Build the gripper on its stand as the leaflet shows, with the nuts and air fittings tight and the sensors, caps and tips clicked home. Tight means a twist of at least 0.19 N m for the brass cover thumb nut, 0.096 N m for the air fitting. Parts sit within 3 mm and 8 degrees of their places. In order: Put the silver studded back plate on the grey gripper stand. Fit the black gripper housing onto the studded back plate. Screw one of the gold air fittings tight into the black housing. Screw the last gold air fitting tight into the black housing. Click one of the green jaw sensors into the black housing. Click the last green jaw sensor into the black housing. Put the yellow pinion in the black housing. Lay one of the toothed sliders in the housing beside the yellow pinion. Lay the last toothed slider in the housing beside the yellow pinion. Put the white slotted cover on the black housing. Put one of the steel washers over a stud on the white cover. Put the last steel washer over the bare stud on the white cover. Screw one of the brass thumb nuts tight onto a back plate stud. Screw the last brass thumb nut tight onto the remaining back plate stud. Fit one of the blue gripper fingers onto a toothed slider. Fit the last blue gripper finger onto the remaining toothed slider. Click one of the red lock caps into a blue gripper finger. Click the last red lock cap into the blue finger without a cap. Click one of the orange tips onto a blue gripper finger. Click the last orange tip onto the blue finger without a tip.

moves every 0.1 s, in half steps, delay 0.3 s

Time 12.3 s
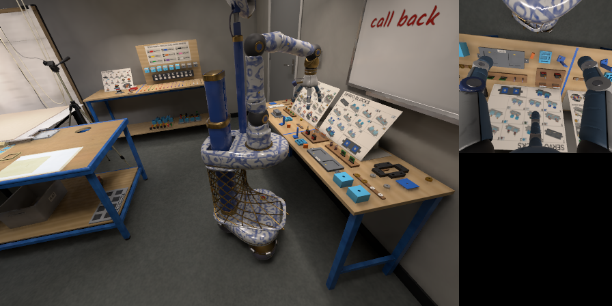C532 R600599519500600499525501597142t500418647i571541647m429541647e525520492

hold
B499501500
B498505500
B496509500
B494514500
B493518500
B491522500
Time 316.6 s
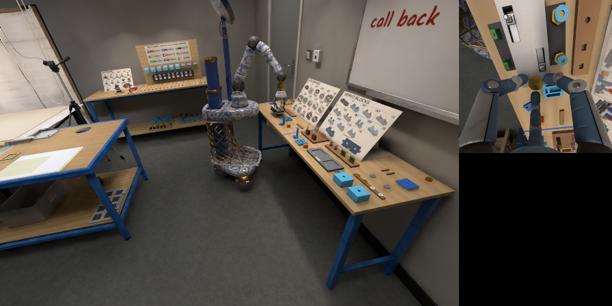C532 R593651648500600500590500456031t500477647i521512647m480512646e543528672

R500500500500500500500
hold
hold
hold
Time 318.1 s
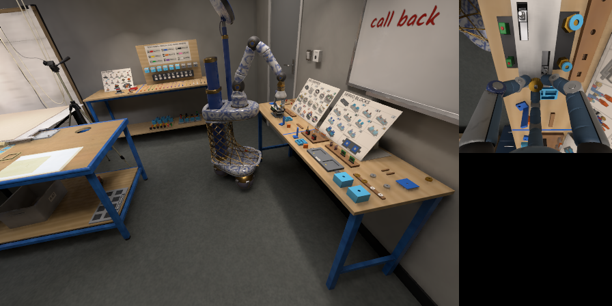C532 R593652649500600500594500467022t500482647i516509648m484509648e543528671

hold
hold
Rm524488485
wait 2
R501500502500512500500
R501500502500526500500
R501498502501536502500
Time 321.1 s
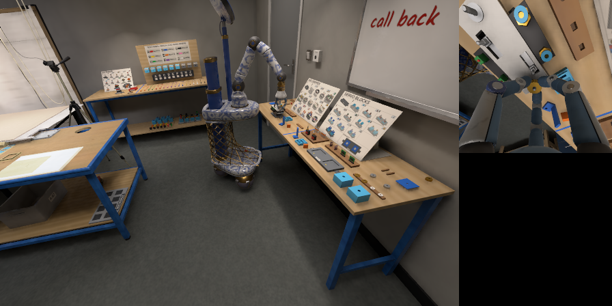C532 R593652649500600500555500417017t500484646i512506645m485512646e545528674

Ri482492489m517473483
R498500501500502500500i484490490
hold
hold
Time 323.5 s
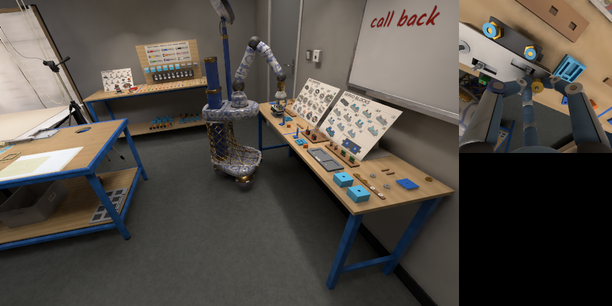C532 R593652649500600500518500402016t500486645i513513646m490488638e545528676

Rt500504498i493499497m503502500
R500500496t500499500i498506500m501499499
Rt500498500i500504500m500500499
Rt500498500i500504500m499501500
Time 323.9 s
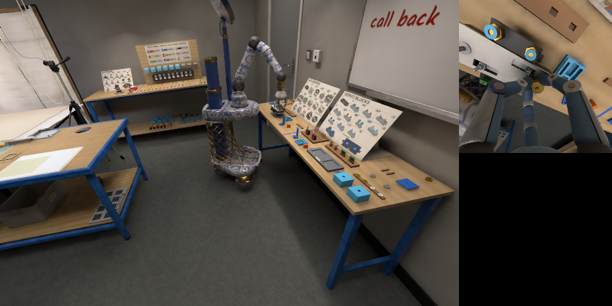C532 R593652650500600500517500402014t500487645i515506646m489490639e545528676

Rt500498500i500504500m498502501
Rt500498499i502505499m497503501
Rm497504501
Rt500499500i501501500m497504501
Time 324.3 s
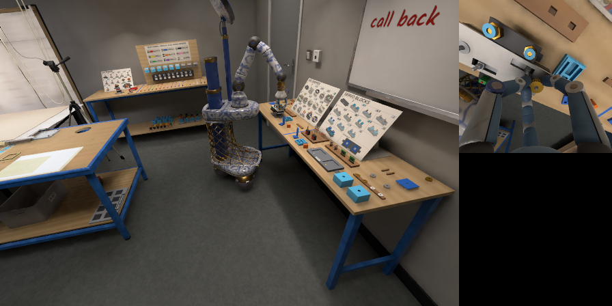C532 R593652649500600500517500401020t500483646i516511646m488488638e545528676

hold
R500500500500498500500m498503502
R500500500500486500500m499503502
R499500498499470498500
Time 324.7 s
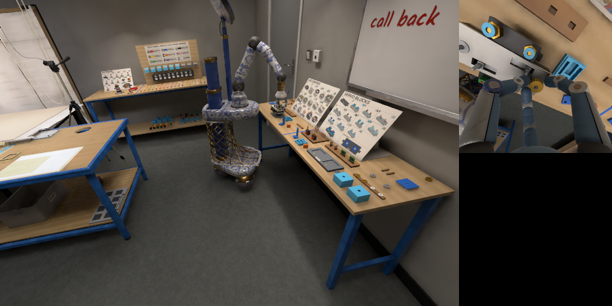C532 R593652649500600500517500402024t500481645i517516646m486490638e545528676

R499500498499448498500
R500500500500428500500
R502500499500418500500
R502498499499416498500m501501500
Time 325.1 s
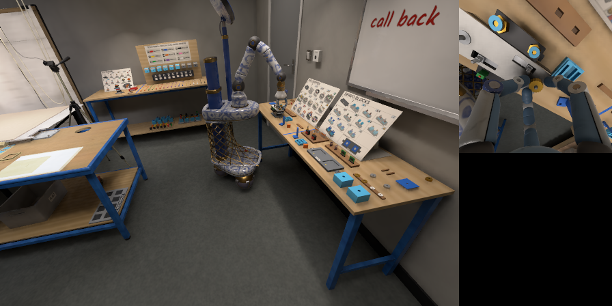C532 R593652649500600500534500406024t500481646i517515646m484492639e545528675

R500498500499424498500
R500500500498436501500
R502502499498458501500
R503504501500478500500t500500501i501495500m500515506
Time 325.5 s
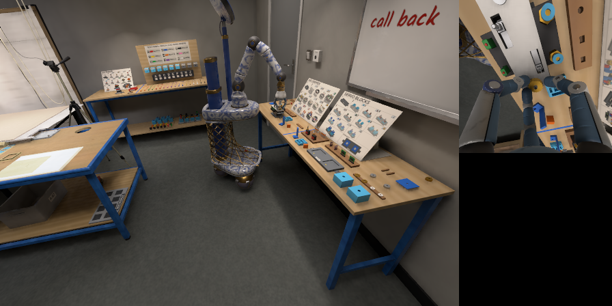C532 R593652649500600500582500442024t500481646i517515646m484492639e544528672

Rt500503501i499494500m502517507
R500502500500498500500m498517507
Rt500504500i497497500
Rt500504499i495497498m507498498
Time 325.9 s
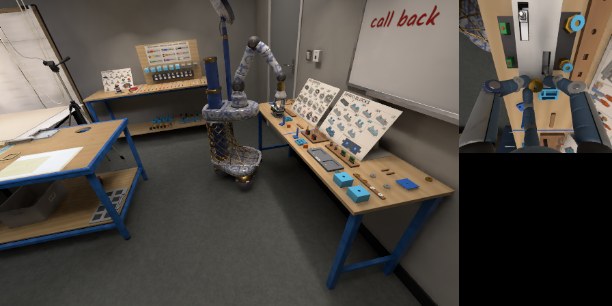C532 R593652649500600500594500467023t500481646i517513646m483497642e543528671

Rt500513494i483490491m519490490
Rt500521487i473484481m528485480
Rt500523485i471483478m530484478
Rt500522486m529486479
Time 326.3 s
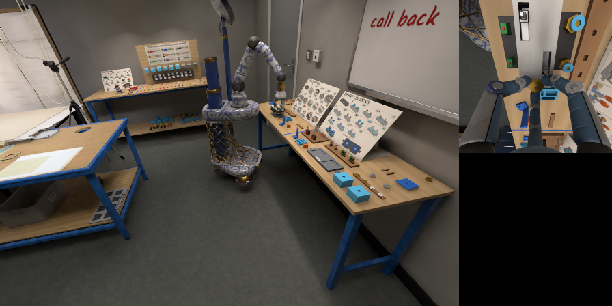C532 R593652649500600500595500468021t500483647i516510646m483508647e543528671

hold
Ri472484480
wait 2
R503500501500516500500
R503500501500530500500
R501500502500538500500
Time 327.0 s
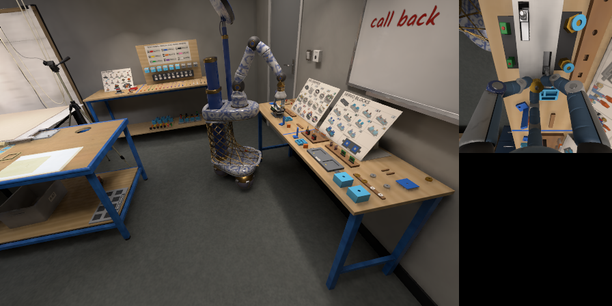C532 R593653649500600500595500468017t500485645i515509645m485507645e544528671

R501500502500542500500i470486479
R503500501502540499500
R503500501502534499500t500521488i468489479m527482480
R503500501500520500500i468491479
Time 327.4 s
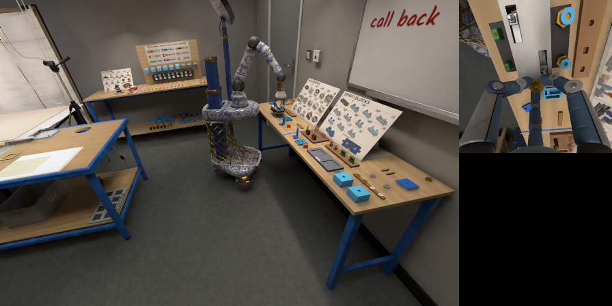C532 R593653649500600500587500451017t500485645i517507645m486509645e544528672

Ri467493479m525479480
R503500501500504500500
Ri466495479m525477479
hold
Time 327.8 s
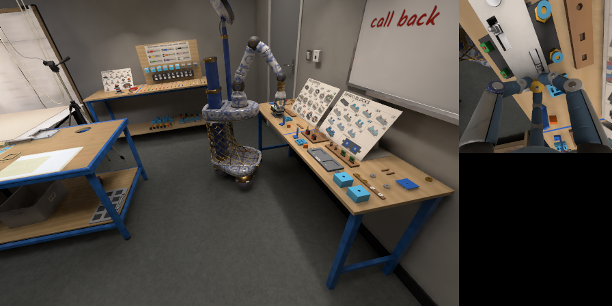C532 R593653649500600500574500433017t500486645i518504645m487512646e544528672

Rt501521488i466495479m524476479
hold
R502500499500510500500
R502500499500522500500
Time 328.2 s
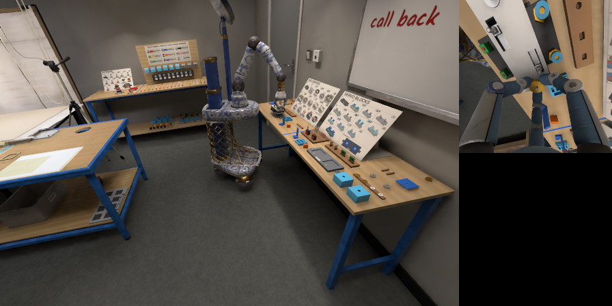C532 R593653649500600500573500432017t500485645i516506645m487511646e544528673

R503500501502526499500t501522487m523475479
R503500501502524499500
Rt501522487i467493479m522472478
hold
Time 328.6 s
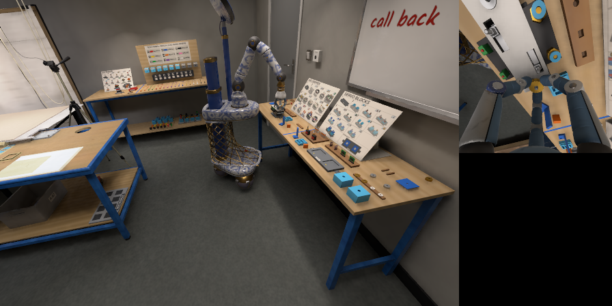C532 R593653649500600499568500427017t500485645i516507645m487512646e544528673

R502500499
Rt501522487i466495479m521470478
hold
Rt501522487m520469478
Rt501517491i474493484m519476483
R502500499501506502500t500506497i491498496m507492496
Rt500499500i501500500m500501500
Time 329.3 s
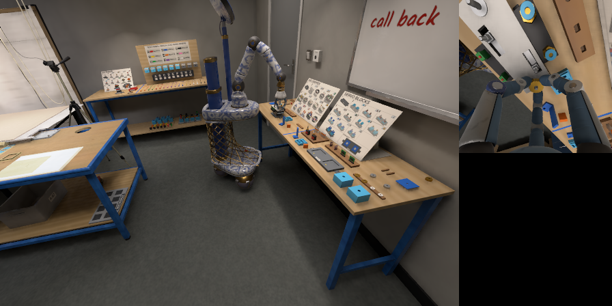C532 R593653649500600500562499421018t500484645i515507645m487512646e544528673

R501498502i501501500m499501500
Rt500499500i501502500m498501500
R500500500t500499500i501502500m498501500
Rt500497500i503502500m497501500
Ri502501500
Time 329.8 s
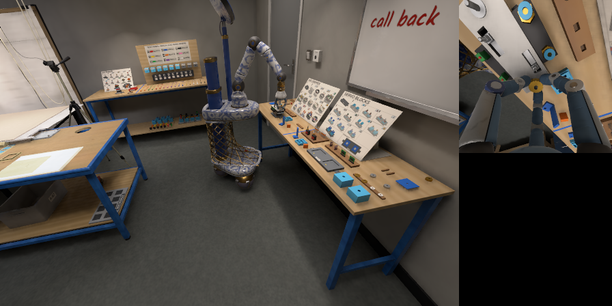C532 R593652649500600500560500420022t500482646i518507646m486514646e545528673

Ri501501500
Rt500498500i501502500m497499500
Rt500497500i501502501m497498500
Ri501502501m497498500
Rt500498501
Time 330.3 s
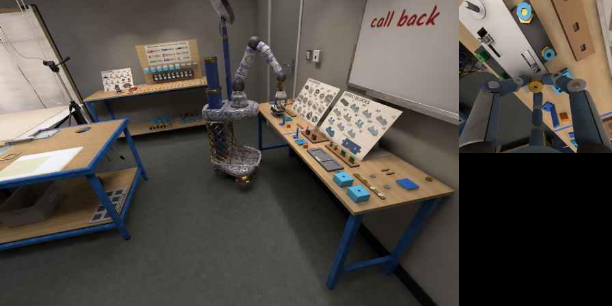C532 R593652649500600500560500420028t500479646i520509646m483515646e545528673

hold
R500498500
R500480500
R500462500
R498456501
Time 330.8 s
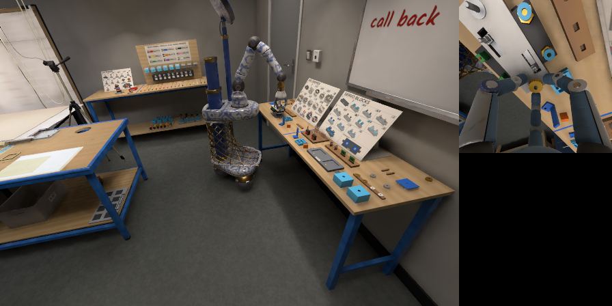C532 R593652649500600500560500420032t500476647i520511646m480513646e545528673

R499460498
R499474498
R500492500m499499500
hold
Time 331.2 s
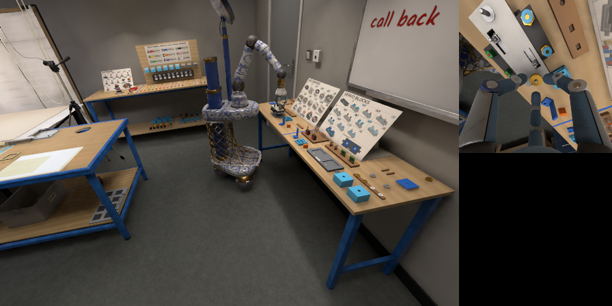C532 R593646649500600500560500420032t500476647i521512646m480513646e540526674

hold
hold
B501498500
B503494500
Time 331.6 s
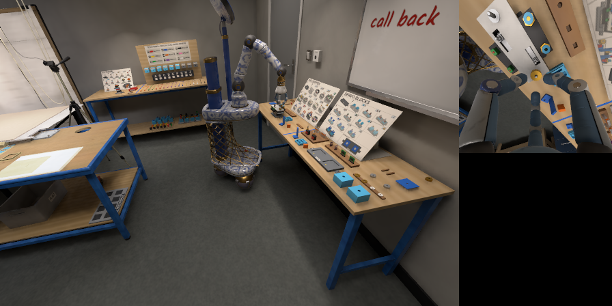C532 R593643649500600500560500420032t500476647i521512646m479512646e537525675

B505489500
B506485500
B508481500
B511477501
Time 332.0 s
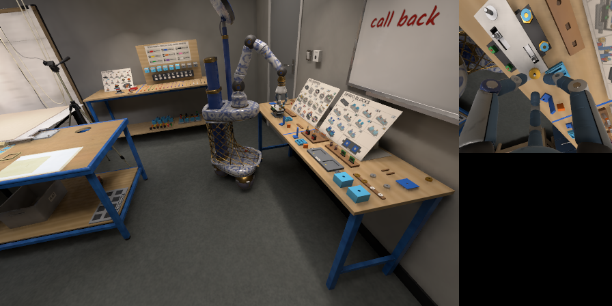C532 R593643647500600500560500420032t500476647i521512646m479512646e538525673

B513473501
B514468500
B515464500
B517461501
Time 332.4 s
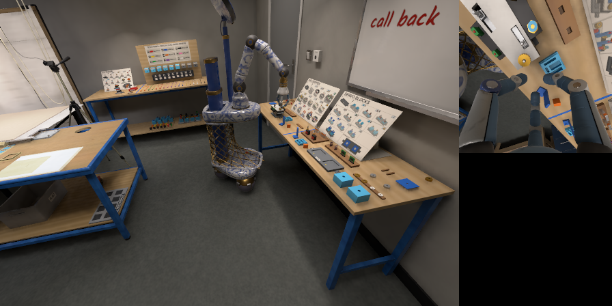C532 R595643637500600500560500420032t500476647i521512646m479512646e539525664

B519458501
B521454500
B522450500
B523448501
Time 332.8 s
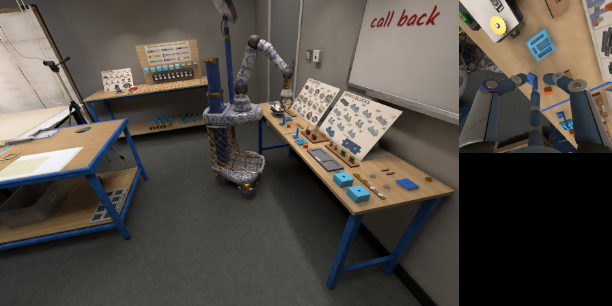C532 R598643620500600500560500420032t500476647i521512646m479512646e542525648

B524445501
B526443501
B527440501
B527438501
